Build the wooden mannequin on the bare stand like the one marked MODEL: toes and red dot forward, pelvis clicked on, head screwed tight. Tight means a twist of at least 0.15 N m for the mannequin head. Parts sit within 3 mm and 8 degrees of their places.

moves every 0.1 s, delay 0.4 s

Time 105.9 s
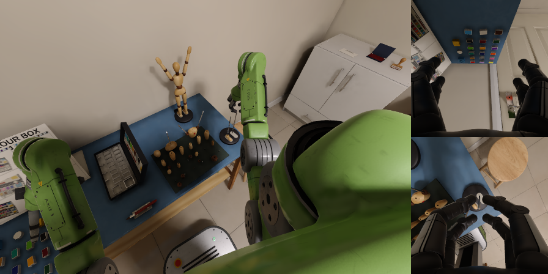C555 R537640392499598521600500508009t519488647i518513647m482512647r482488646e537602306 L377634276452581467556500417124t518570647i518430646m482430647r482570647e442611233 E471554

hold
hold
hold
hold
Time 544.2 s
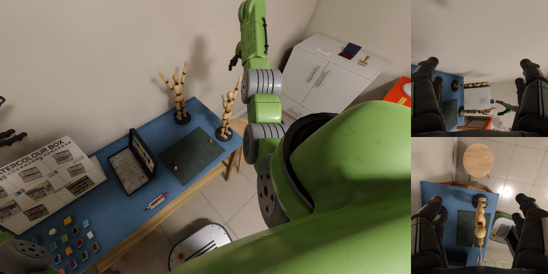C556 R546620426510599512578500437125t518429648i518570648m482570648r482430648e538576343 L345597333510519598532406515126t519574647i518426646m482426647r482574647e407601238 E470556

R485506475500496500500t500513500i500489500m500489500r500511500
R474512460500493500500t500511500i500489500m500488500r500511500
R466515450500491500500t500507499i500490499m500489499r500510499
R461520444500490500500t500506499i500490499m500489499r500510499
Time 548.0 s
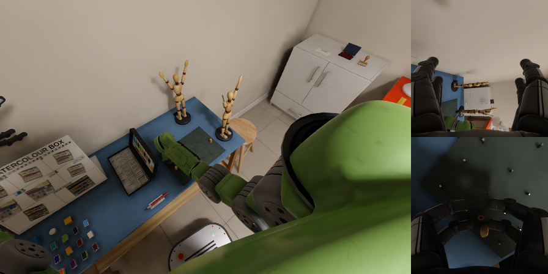C556 R456715356499599517600500503022t518481630i518519631m482519631r482482630e509632294 L345598333510519598532406515126t519574647i518426646m482426647r482574647e407601238 E470556

R502508499
R501505500t500503500i500497500m500497500r500502500
R501502500t500501500i500498499m500498499r500501500
Rt500503499i500496498m500495498r500504499
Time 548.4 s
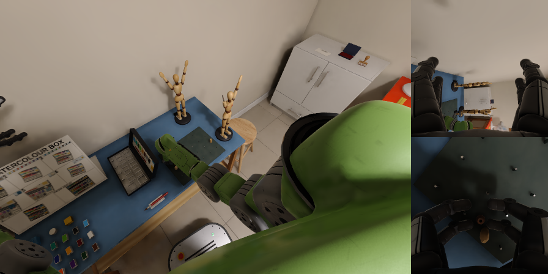C556 R456719356500599517600500503022t518481630i518519631m482519631r482482630e508632295 L345598333510519598532406515126t519574647i518426646m482426647r482574647e407601238 E470556

Rt500502499i500496498m500496498r500504498
hold
Rt500502499r500503499
Rt500501500i500498500m500498500
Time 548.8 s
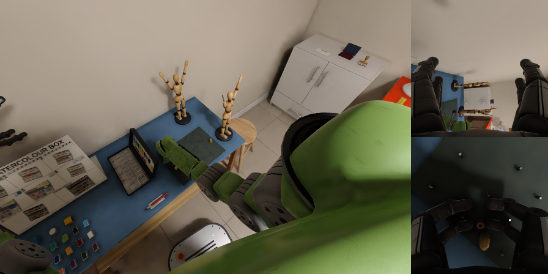C556 R456722356499598518600500504018t518483630i518517630m482517631r482483630e508632295 L345598333510519598532406515126t519574647i518426646m482426647r482574647e407601238 E470556

Rt500501500
Rt500501500m500497499r500503499
Rt500502500i500499500
R501498499m500497499
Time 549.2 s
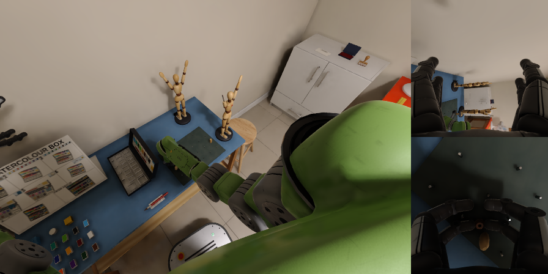C556 R456722356499598518600500504013t518485629i518514629m482515629r482485629e508632295 L345598333510519598532406515126t519574647i518426646m482426647r482574647e407601238 E470556

R501494500t500501500
R501488500500501500500t500499502i500502502m500500501r500500502
R503479501501504500500
R508470502502507501500t500499501
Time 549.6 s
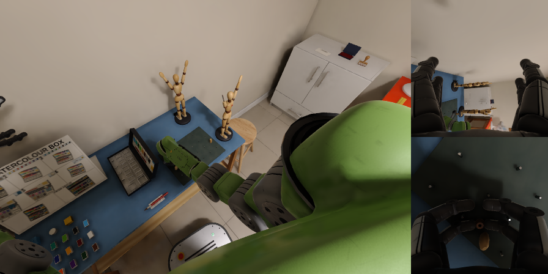C556 R456722356499598518600500504010t518486629i518512629m482514630r482486629e508632295 L345598333510519598532406515126t519574647i518426646m482426647r482574647e407601238 E470556

R516457506505512502500
R525448509507516502500m500499500
R532442512508518502500r500502500
R536441514508519502500m500498500
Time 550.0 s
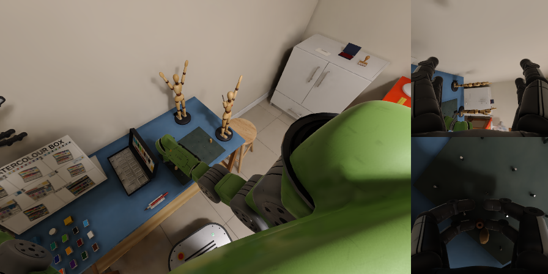C556 R456717356499598518600501502011t518486631i518513630m482515631r482485631e509632293 L345598333510519598532406515126t519574647i518426646m482426647r482574647e407601238 E470556

R537441515508520501500r500502499
R537442515508521501500
R537442515508521500500
R538442516507520499500m500498499
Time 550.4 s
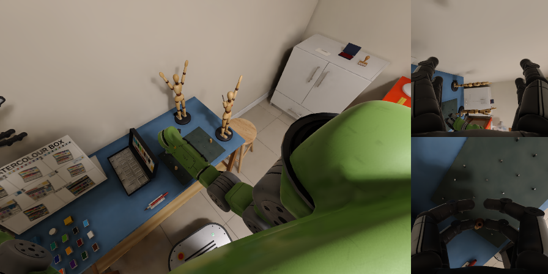C556 R465697360500596527598505482012t518486630i518514630m482515631r482485631e518633287 L345598333510519598532406515126t519574647i518426646m482426647r482574647e407601238 E470556

R538441518506520498500
R538442520506520498500r500502499
R539444521506521497500
R540446523505521497500
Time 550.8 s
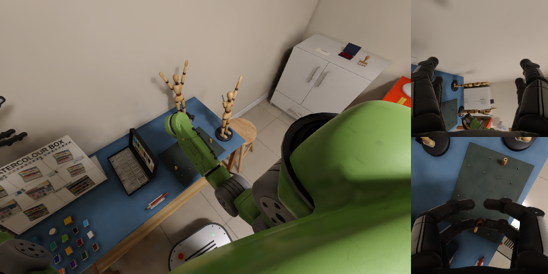C556 R479673366506593537589512456012t518486630i518514631m482515631r482486631e523630284 L345598333510519598532406515126t519574647i518426646m482426647r482574647e407601239 E470556

R540447527504520496500
R541449529504520495500m500497498r500502498
R540454530503519496500
R537460529501516498500
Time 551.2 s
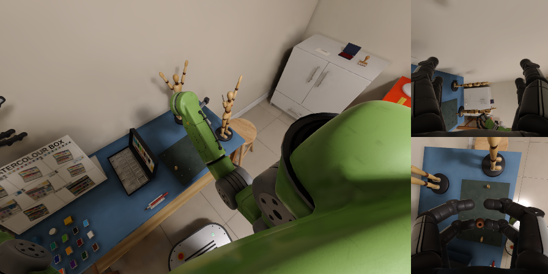C556 R495650374519589542574515435012t518486630i518514631m482515631r482486631e522623288 L345598333510519598532406515126t519574647i518426646m482426647r482574647e407601239 E470556

R529473523500510499500
R519486514
R510494506
hold
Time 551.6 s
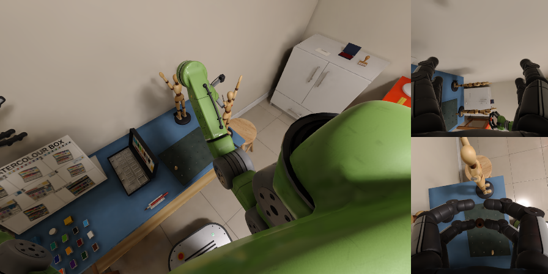C556 R511630386534586539554516417012t518486630i518514631m482514631r482486630e520612300 L345598333510519598532406515126t519574647i518426646m482426647r482574647e407601238 E470556

R501499499
Rr500502500
hold
hold
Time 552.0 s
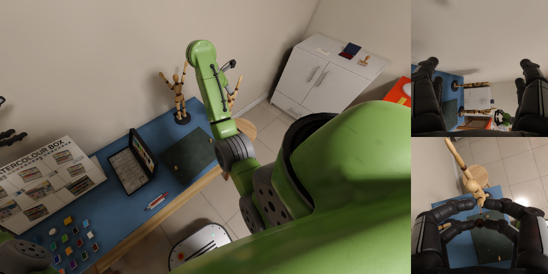C556 R520622393538586535547515413012t518486630i518514631m482514631r482486630e520606307 L345598333510519598532406515126t519574647i518426646m482426647r482574647e407601238 E470556

R501500499r500503499
hold
R501500499
R501500499
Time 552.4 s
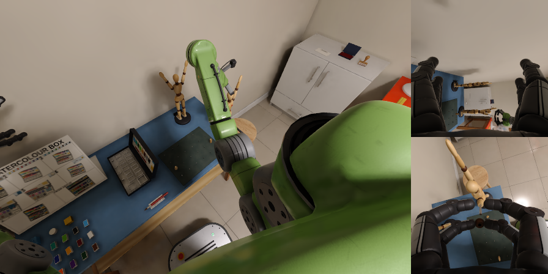C556 R520622393538585536547515413012t518486630i518514631m482514630r482485631e521606308 L345598333510519598532406515126t519574647i518426646m482426647r482574647e407601238 E470556

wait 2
R505502500
R508504502501500500500
R508505502m500498499
R505504501
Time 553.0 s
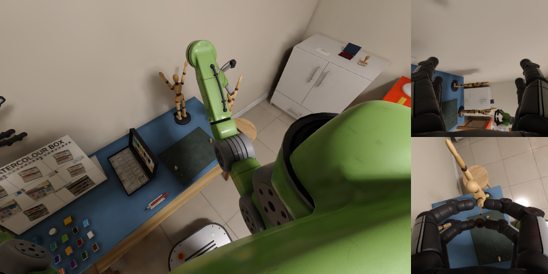C556 R520622393538585536547515413012t518486630i518514631m482514630r482486631e520606308 L345598333510519598532406515126t519574647i518426646m482426647r482574647e407601238 E470556

hold
hold
Rr500503498
hold
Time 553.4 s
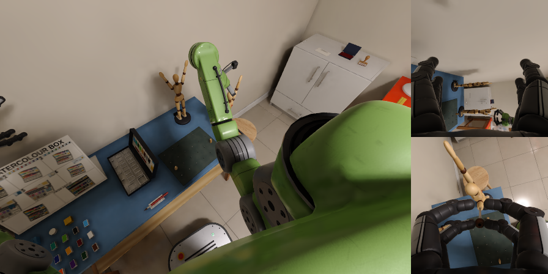C556 R522624394538585536547516413012t518486630i518514631m482514630r482486631e521607307 L345598333510519598532406515126t519574647i518426646m482426647r482574647e407601238 E470556

hold
Rr500503499
hold
hold
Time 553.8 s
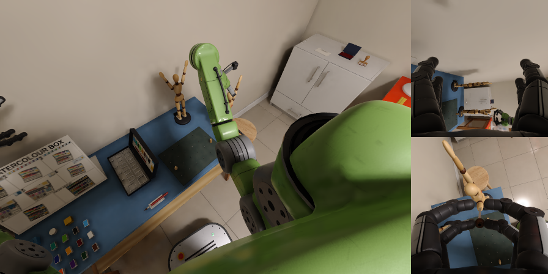C556 R522624394538585536547516413012t518486630i518514631m482514630r482486631e522608307 L345598333510519598532406515126t519574647i518426646m482426647r482574647e407601238 E470556

hold
R502501500
R502502501
R503503501
